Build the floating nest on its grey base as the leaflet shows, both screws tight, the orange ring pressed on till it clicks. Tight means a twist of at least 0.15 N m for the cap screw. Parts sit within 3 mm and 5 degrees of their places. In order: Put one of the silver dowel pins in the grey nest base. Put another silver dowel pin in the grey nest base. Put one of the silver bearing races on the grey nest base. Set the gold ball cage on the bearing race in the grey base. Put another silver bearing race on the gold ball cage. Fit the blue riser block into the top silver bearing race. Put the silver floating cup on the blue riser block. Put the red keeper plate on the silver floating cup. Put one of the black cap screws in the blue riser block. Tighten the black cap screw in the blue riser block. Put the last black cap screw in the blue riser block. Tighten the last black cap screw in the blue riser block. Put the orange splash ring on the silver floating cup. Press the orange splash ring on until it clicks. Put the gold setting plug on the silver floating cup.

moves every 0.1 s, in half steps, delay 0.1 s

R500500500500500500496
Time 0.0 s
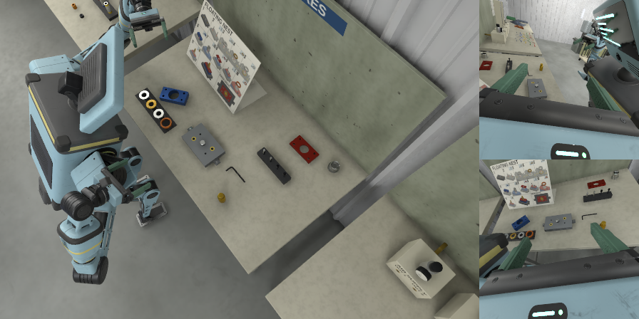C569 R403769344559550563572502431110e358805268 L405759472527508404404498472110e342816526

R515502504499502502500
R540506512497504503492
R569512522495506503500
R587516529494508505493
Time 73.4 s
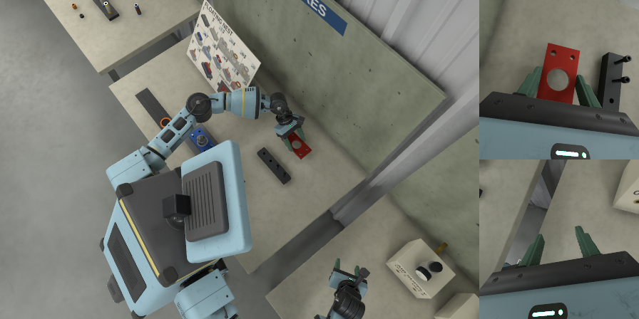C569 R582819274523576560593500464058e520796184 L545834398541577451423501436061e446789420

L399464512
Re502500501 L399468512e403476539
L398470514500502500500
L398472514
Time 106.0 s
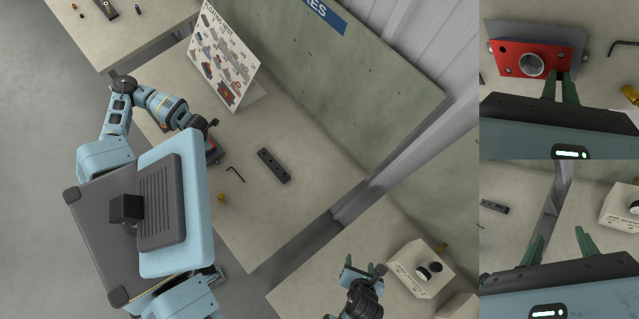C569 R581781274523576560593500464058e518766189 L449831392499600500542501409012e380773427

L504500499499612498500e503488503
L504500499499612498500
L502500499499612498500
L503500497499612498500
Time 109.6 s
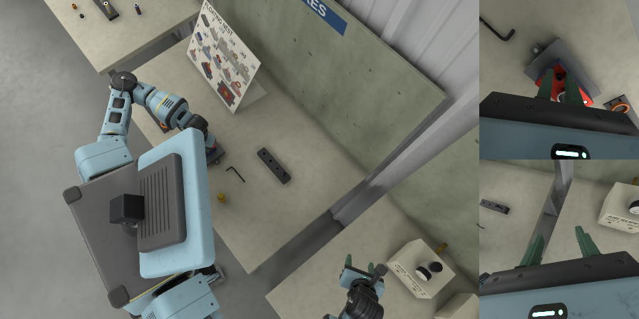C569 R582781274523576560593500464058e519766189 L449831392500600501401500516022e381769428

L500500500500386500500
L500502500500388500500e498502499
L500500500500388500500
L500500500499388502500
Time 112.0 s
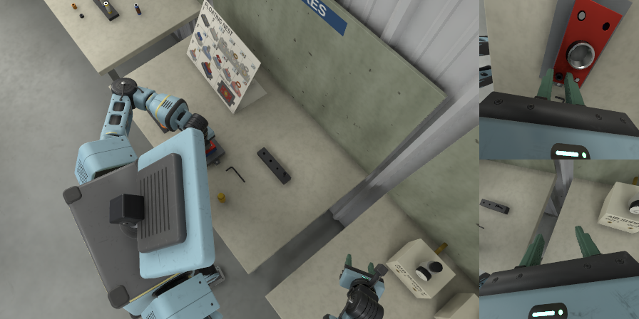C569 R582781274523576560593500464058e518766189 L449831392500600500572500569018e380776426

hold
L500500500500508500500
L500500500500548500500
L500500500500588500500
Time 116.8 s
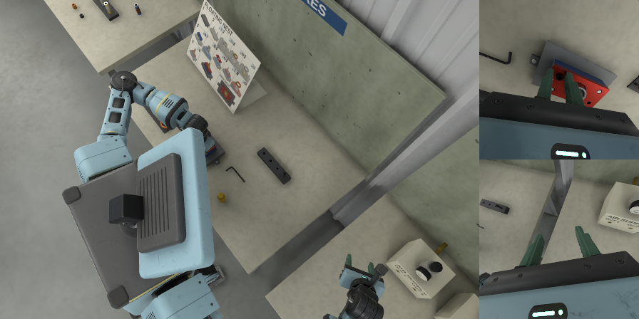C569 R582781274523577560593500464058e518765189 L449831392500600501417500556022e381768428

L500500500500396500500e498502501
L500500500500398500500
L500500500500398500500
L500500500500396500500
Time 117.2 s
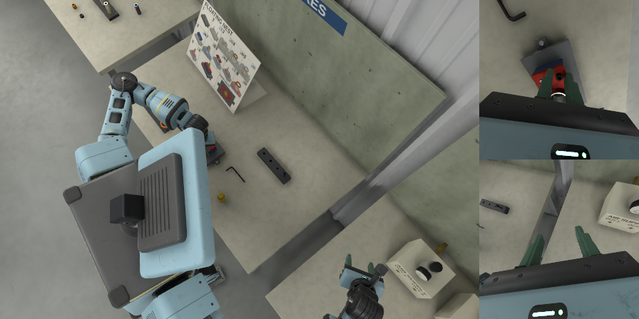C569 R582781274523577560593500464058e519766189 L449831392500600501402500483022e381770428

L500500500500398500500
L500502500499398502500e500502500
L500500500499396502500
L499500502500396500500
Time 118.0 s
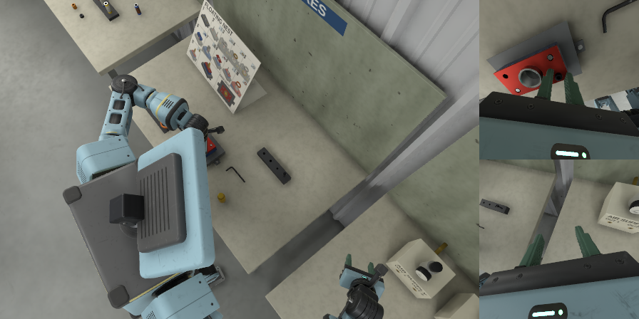C569 R582781274523576560593500464058e518766189 L449831392500600500514500401022e381773427

L500500500500404500500
L500502500500440500500
hold
hold
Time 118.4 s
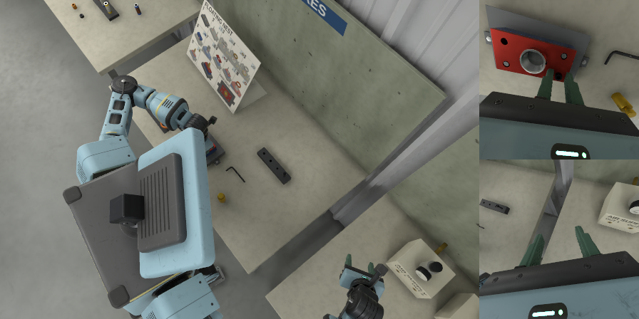C569 R582781274523576560593500464058e519766189 L449831392500600500564500423022e380773427

L500500500500500500500
hold
hold
L500500500500500500478
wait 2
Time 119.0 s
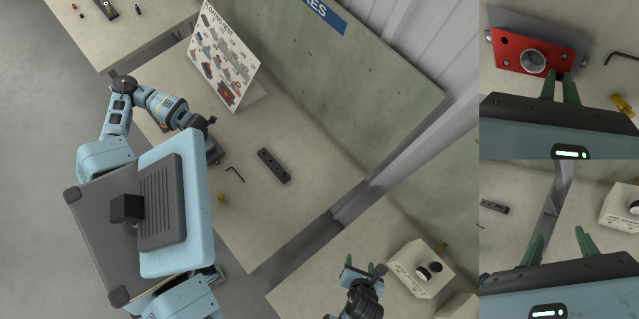C569 R582781274523576560593500464058e519766189 L449831392499600500565500424012e380773427

hold
L501500498500508500500
L501500498500546500500
L501500498500586500500
L501500498501606498500
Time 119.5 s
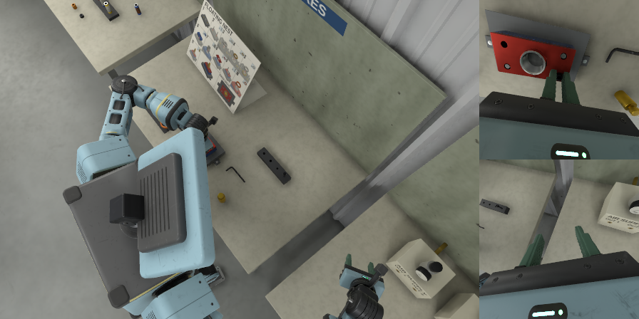C569 R582781274523577560593500464058e519766189 L449831392499600500553501415012e381773427

L501500498499612498500e501488502
L501500498498612499500
L501500498500610500500
L501500498501610498500
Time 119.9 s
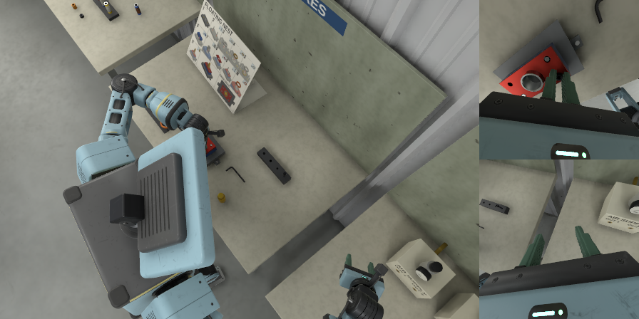C569 R581781274523577560593500464058e519766189 L449831392500600501476500403012e381772427

L501500498499612498500
L501500498498612499500e501488502
L501500498500610500500
L502500499501610498500
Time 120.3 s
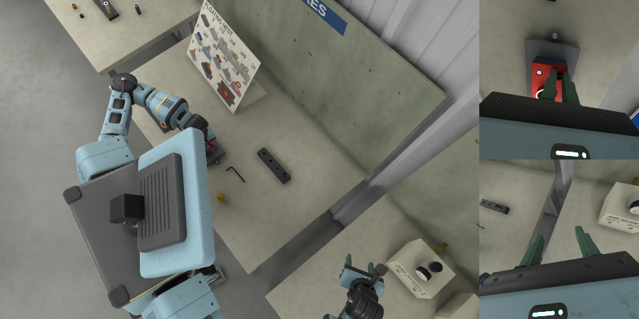C569 R581780274523576560593500464058e519766189 L449831392500600501412500452012e381770428

L502500499499610498500
L502500499499610498500
L502500499499610498500
L502500499499610498500e499490502
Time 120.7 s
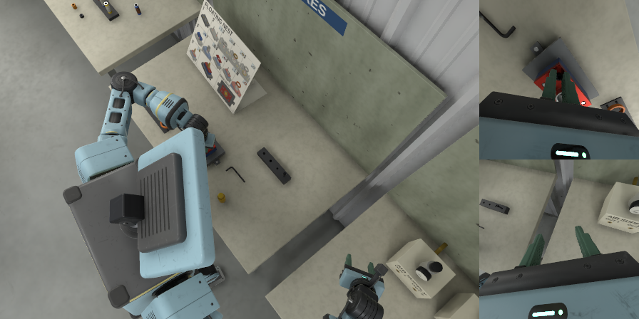C569 R581781274523576560593500464058e519766189 L449831392500600501405500531012e381769428

L502500499499610498500
L502500499499612498500
L502500499501606498500
L502500499501566498500
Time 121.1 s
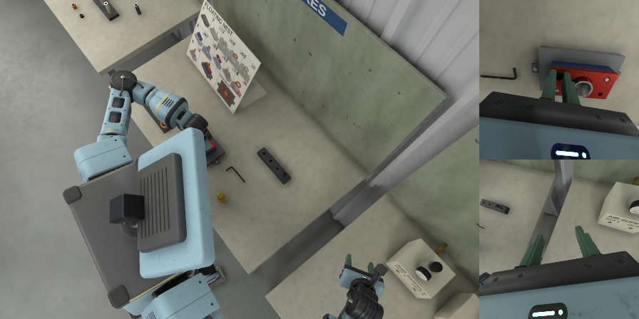C569 R581781274523577560593500464058e519766189 L449831392500600500458500591012e381768428

L501502498500524500500
hold
hold
L501502498498528499500
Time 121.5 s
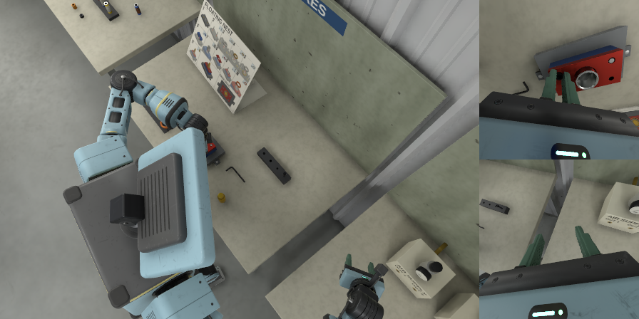C569 R582781274523576560593500464058e519766189 L449831392500600500487500599012e381768428

L501502498498558499500
L501502498500568500500e504490501
L501502498500566500500
L501500498498542499500
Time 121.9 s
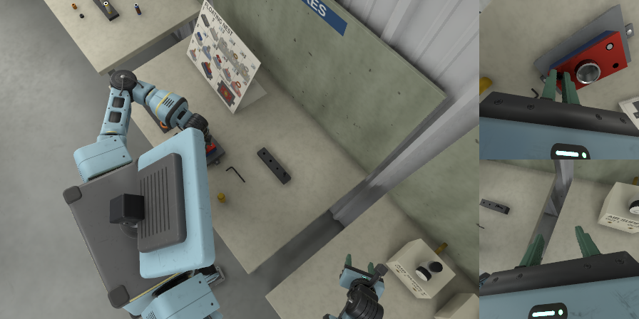C569 R581781274523576560593500464058e518766189 L449831392500600500520500598012e381767428

L501500498498516499500
hold
hold
L501502498500500500510
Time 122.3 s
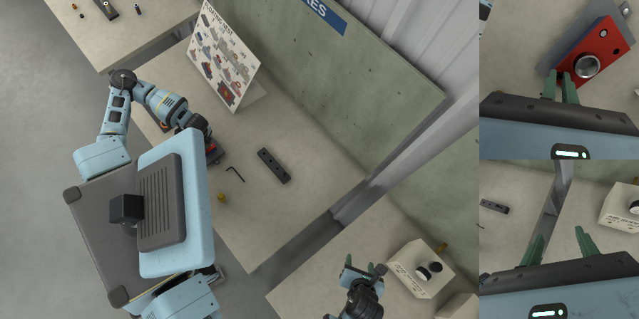C569 R582781274523577560593500464058e518766189 L449831392500600500537500593012e382766428

hold
hold
hold
L501502502500478500500
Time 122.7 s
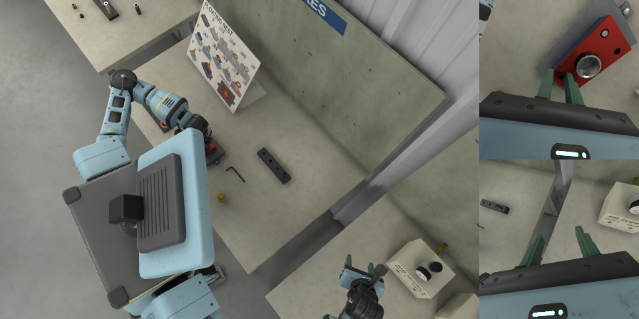C569 R581781274523576560593500464058e518765189 L449831392500600500537500593022e382766428

L501502502500440500500
L499502502500412500500
L498502501499402502500
L498502499499402502500
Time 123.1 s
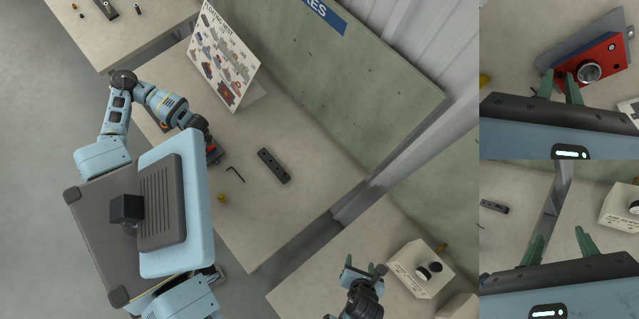C569 R582781274523576560593500464058e518765189 L450831392501600500500500600022e382767428

L498502499499402502500
L498500499500402500500e498500501
L498500499500402500500
L498500499500402500500
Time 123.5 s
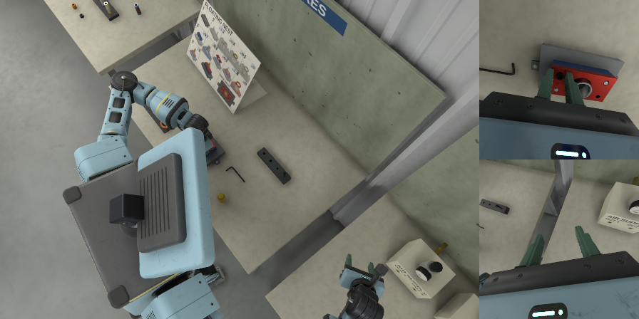C569 R582781274523577560593500464058e519766189 L449831392500600501433500575022e381768428

L500500500498404499500
L502502501498404501500
L500500500499402502500
L501500498499402502500e502500501
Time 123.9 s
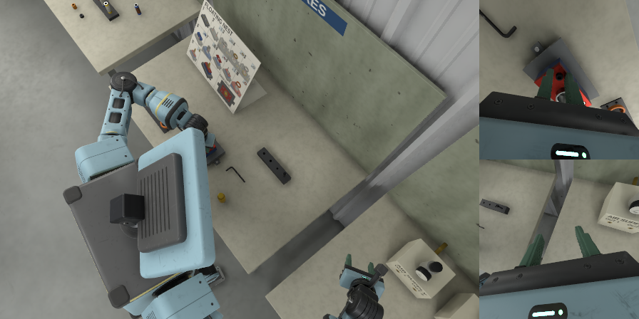C569 R581780274523576560593500464058e519766189 L449831392500600500401500512022e381770428

L500500500500402500500
L501488502500424500500
L500466500500464500500
L518452495502484501500
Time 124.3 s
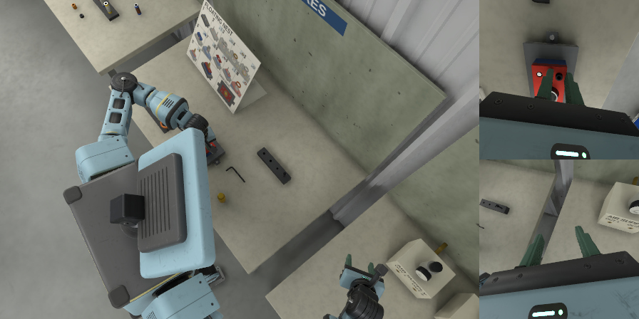C569 R582781274523576560593500464058e519766189 L449830392500600500415500447022e381770428

L546452486500480500500
L573464478500472500503
L589482472499466502500
L597494468499464502500
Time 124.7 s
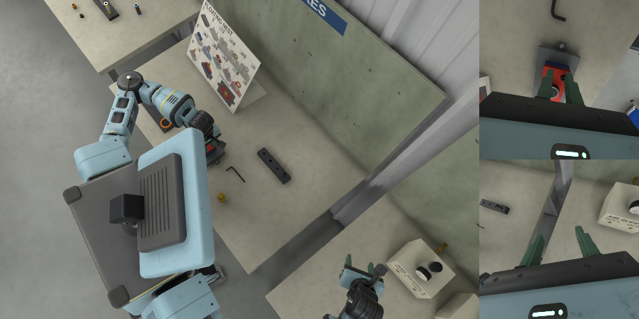C569 R581780274523577560593500464058e519766189 L458821389500600500425500434024e391769428

L599500468500462500500
L599500468501462498500e598504470
L599500468501462498500e594500465
L599500468500462500504
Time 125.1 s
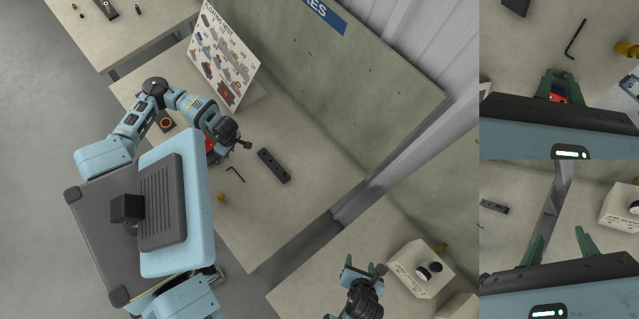C569 R582781274523577560593500464058e519766189 L479820382499600500447500415025e414772423

L599500468500462500500
L599502468500462500504
L599502468501462498500
L599500468501462498500
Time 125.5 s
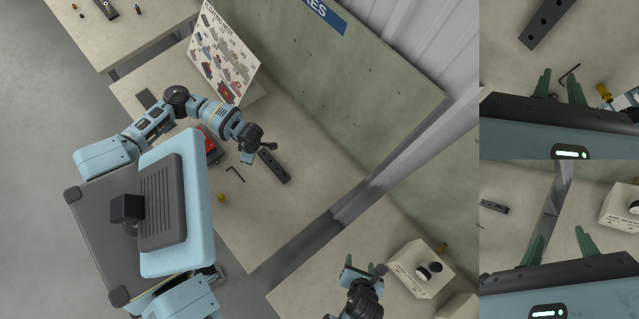C569 R582781274523577560593500464058e519766189 L501820376499600500473500404030e433772412

L599500468501462498500
L599502468501464498503
L596506472501464498500
L575516478501470498500
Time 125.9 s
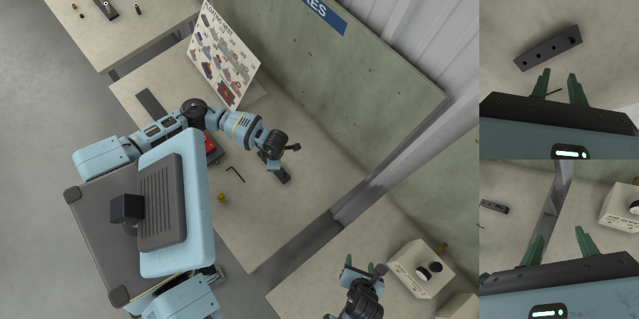C569 R582781274523577560593500464058e519766189 L522820369499600500501500400033e450771396

L541536489
L513538498501496498500
L501522502
hold
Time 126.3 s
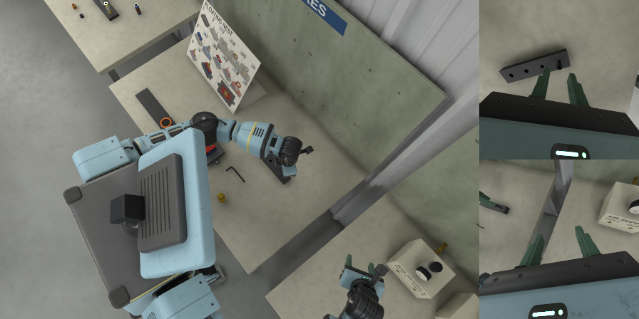C569 R582781274523577560593500464058e519766189 L532826365499600500515500401033e458771385

hold
hold
L504516501
L506532500
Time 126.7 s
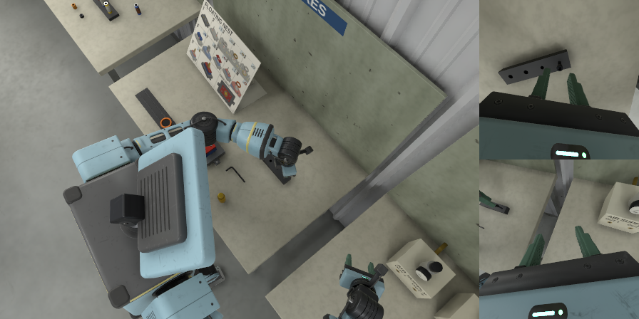C569 R582781274523576560593500464058e519766189 L532826366500600500515500401033e457772386

L502538499
L500534500
L502520501500500500500
hold
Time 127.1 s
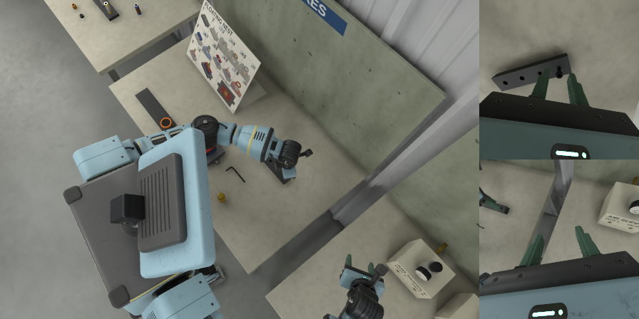C569 R582781274523577560593500464058e519766189 L533833366500600500515500401033e458775383

L500500500
L500500500500500500474
hold
hold
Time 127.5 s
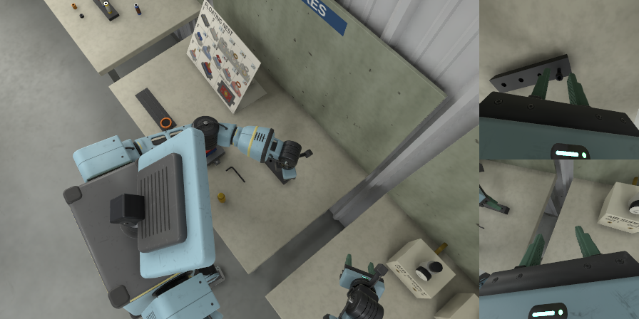C569 R582781274523576560593500464058e519766189 L533834366500600500515500401032e458775383

hold
hold
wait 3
L500476500
L498452501
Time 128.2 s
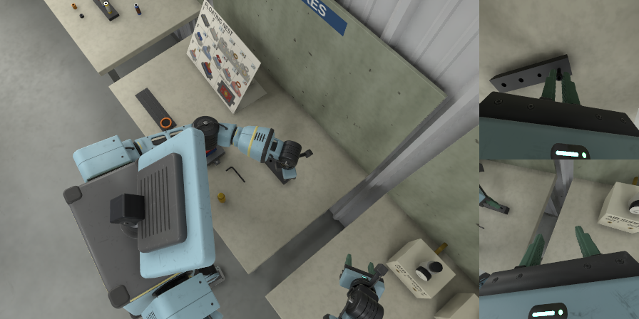C569 R582781274523577560593500464058e519766189 L533834366500600500515500401012e458775383

L490438505500496500500
L475440514500492500500
L450448529500480500500
L425460545499468502500
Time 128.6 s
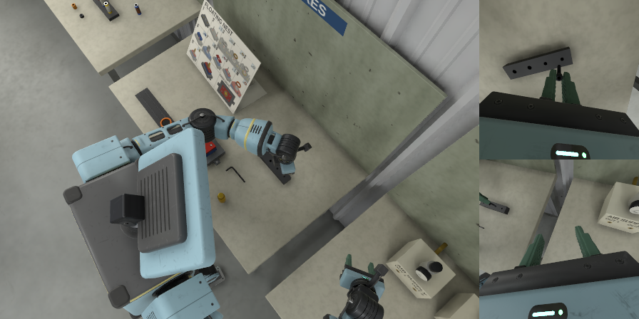C569 R582781274523576560593500464058e519766189 L529821367500600500520500402012e456770388

L410470551499462502500
L406472552499462502500
L406474550499462502500
L408478550499462504500
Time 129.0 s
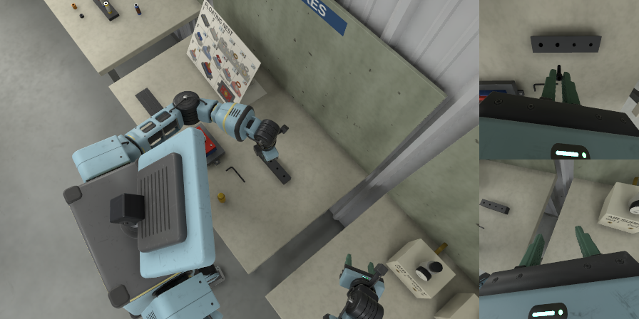C569 R582781274523576560593500464058e519766189 L510814378501600500545500411012e442770406

L408484550499462504500
L408486552499460502500
L406486552499460502500
L406488552499462502500
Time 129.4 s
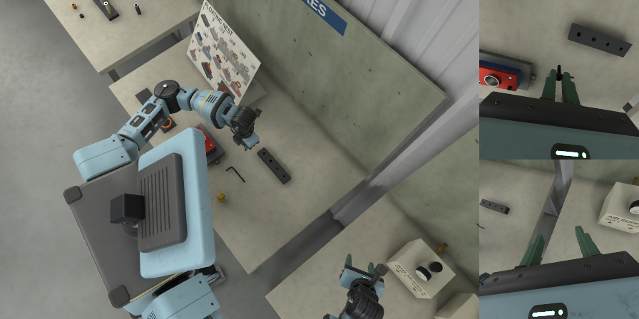C569 R582781274523576560593500464058e519766189 L490810389500600500569500428012e424770419

L408492550499462502500
L408494550499462502500
L408496550499462502500
L408498550499462502500
